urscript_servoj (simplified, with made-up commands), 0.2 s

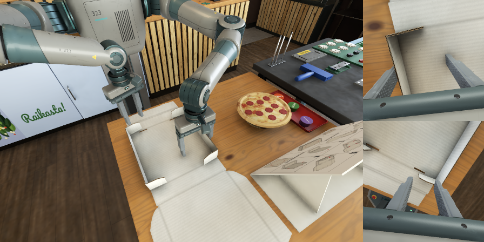R joints 107 25 -116 124 91 -67 79, 470 -88 88, 2 -1 -100, 28 -96 1, 50. L joints 82 18 -93 79 -97 84 -122, 677 74 16, 0 2 -100, -5 -100 -2, 101. Torso joints 664. Base. Camera 1011 -139 571, -63 30 -72, 49 87 -6
right: servoj([1.8650, 0.4449, -2.0240, 2.1699, 1.5967, -1.1648, 1.3774])
right: rq_move(155)
left: servoj([1.4292, 0.3218, -1.6182, 1.3708, -1.6992, 1.4697, -2.1272])
left: rq_move(54)
set_torso([0.664])
set_base([0.000, 0.000, 0.0000])

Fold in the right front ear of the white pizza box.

right: servoj([1.8582, 0.3967, -2.0063, 2.1873, 1.5845, -1.1703, 1.2310])
right: rq_move(152)
left: servoj([1.4232, 0.3024, -1.6377, 1.3528, -1.7136, 1.4791, -2.1156])
left: rq_move(53)
set_base([0.000, 0.000, -0.0002])
